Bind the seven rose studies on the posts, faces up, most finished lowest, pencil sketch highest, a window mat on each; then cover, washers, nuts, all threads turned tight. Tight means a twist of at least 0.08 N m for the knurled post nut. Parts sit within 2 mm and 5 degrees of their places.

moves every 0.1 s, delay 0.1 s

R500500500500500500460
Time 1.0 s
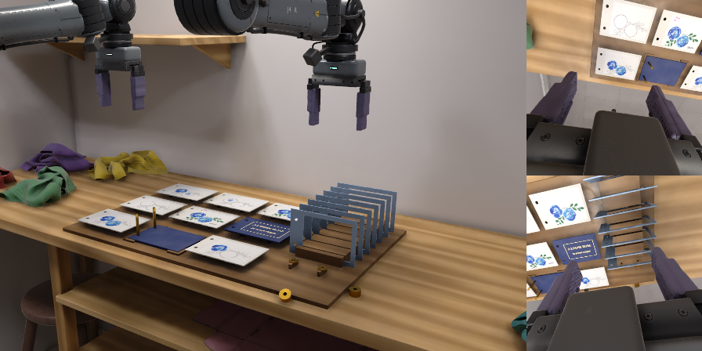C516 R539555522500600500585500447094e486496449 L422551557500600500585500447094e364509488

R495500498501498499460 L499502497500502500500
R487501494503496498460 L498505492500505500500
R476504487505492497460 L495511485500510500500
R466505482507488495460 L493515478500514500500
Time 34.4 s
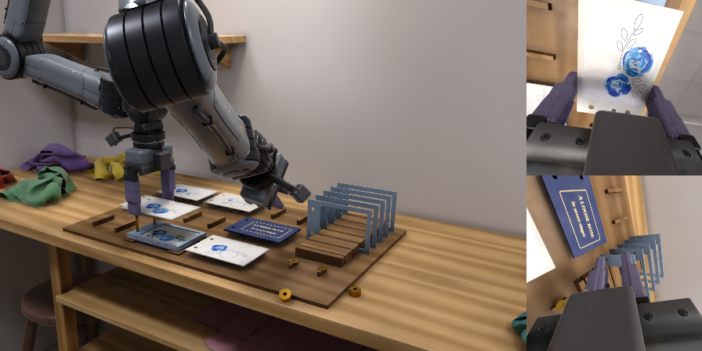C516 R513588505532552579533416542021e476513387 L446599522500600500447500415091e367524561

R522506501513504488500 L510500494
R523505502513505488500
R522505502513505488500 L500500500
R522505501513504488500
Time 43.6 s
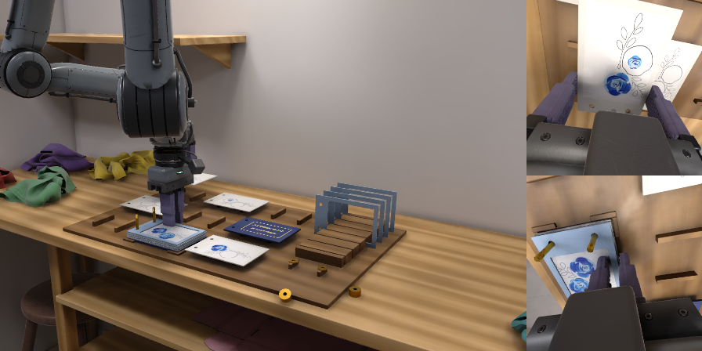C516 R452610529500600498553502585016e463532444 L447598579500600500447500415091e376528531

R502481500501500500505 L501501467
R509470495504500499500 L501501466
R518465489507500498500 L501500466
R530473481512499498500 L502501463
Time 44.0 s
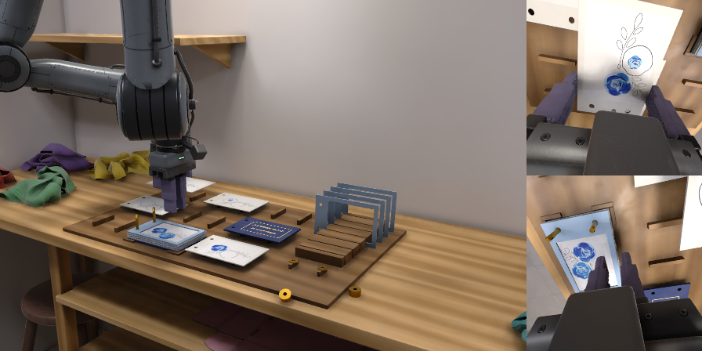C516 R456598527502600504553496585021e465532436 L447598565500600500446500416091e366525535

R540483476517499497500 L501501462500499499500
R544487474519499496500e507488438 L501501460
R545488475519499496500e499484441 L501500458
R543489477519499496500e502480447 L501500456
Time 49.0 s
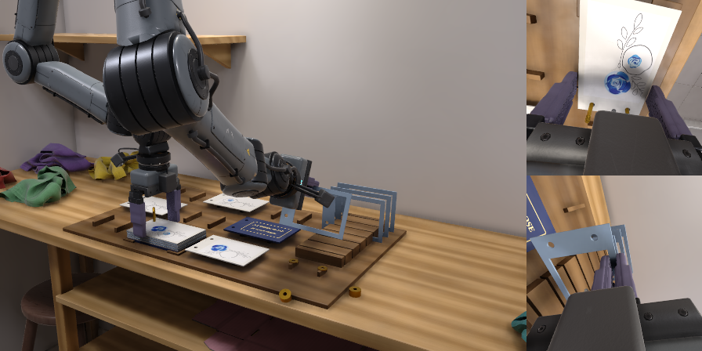C516 R523585514541541582525409533008e474519394 L445610522500600500447500415094e371525563

R468500489486496513500
R468500491486496512500 L500498500
R466501494486497512500 L500492500
R465502497485498512500 L499484501
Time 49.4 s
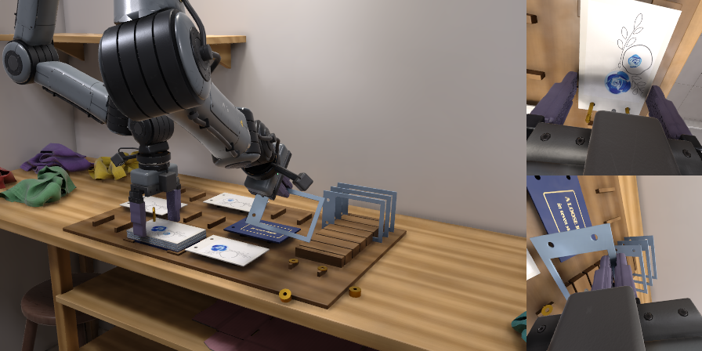C516 R506585509525567570540427555008e475515388 L446607522500600500447500415094e370525563

R463504502484498511500 L493475505
R463505506483498510500 L486470509
R461506511483499509500 L473479517
R460506515483499508500 L463492524
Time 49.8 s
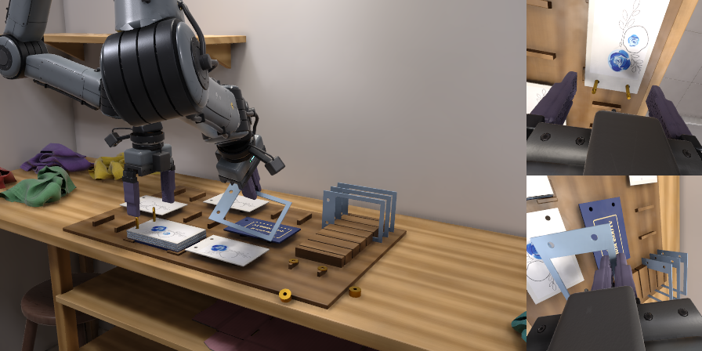C516 R492587511515583553547447570008e473519395 L439598526500600500447500415094e361520565

R459508519482500507500 L458499527
R459509523481500506500 L459500527e463469512
R458510527481500506500 L461501526e467468511
R458511528481501505500 L463501523e474469515
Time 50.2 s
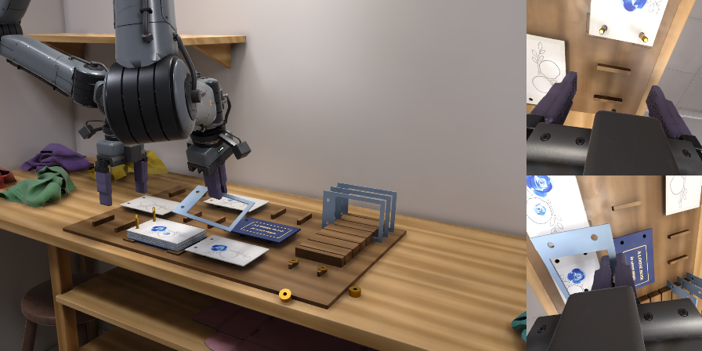C516 R471592522505597525551476583008e468529415 L419598538500600500447500415094e345507571

R459510529482501504500 L472501519e483476516
R462509528483501504500 L482500512e490484511
R470506521487500503500 L491500506e495492505
R480503514491500502500 Le499498501
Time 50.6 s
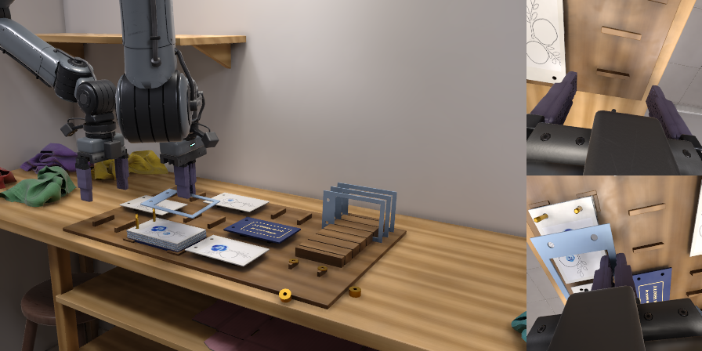C516 R456595533501600503552497585008e464532440 L412598543500600500447500415094e340499576

R491502506
R497501502
R500500500500500500500
hold
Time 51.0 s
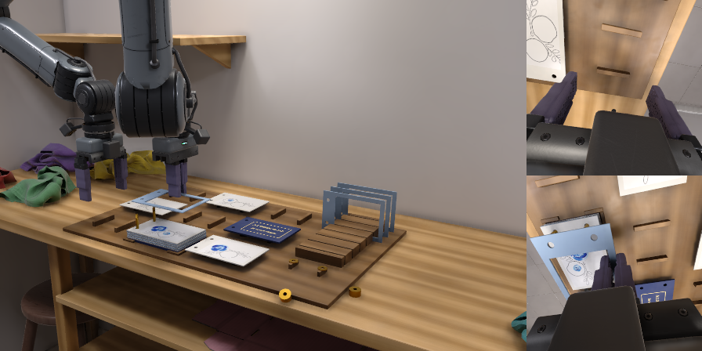C516 R455595534500600500553500585008e462532444 L412598543500600500447500415094e340499576

R500500499
R498503495499500501500
R495507490497500501500
R494509490
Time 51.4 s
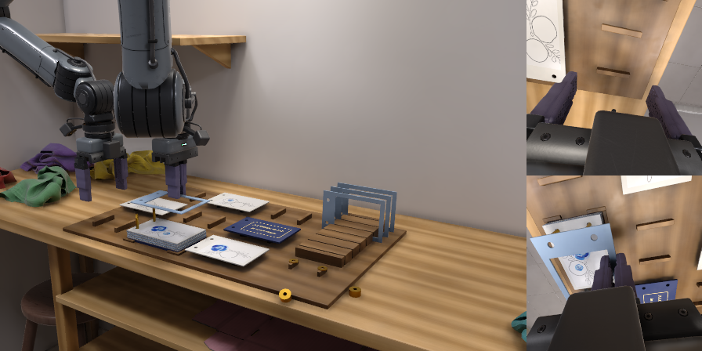C516 R453597531499600497553503585008e462532443 L412598543500600500447500415094e340499576

R495509492
R498509495
R499509498
R500507500
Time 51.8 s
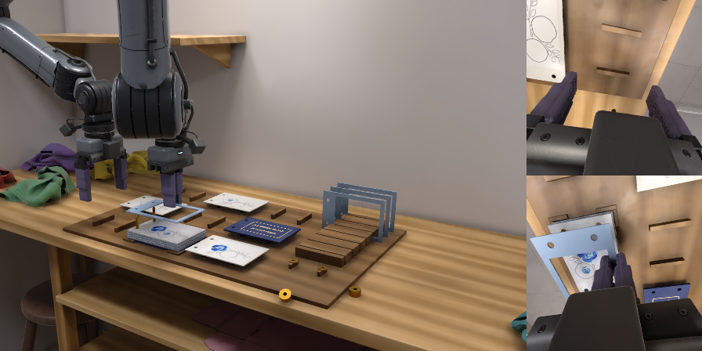C516 R452601529499600497553503585008e462532442 L412598543500600500447500415094e340499576

R500506501
R500505500
R500504500
R500503500
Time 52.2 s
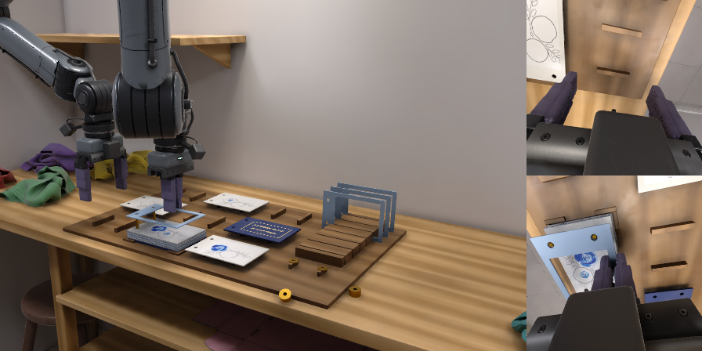C516 R452603529499600497553503585008e462532442 L412598543500600500447500415094e340499576

hold
hold
hold
R500509500 L501500499
R500517500500500501510 L503500498
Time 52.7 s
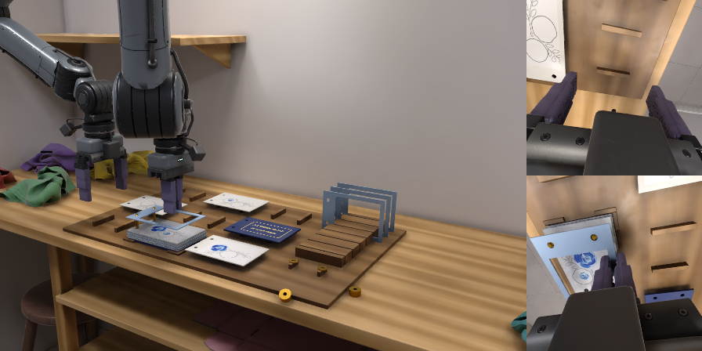C516 R452604530499600497553503585008e462532443 L412598543500600500447500415094e340499576

R500514500500500501508 L504500498
R500506500 L505500497
R500502500 L505500496
L507500495
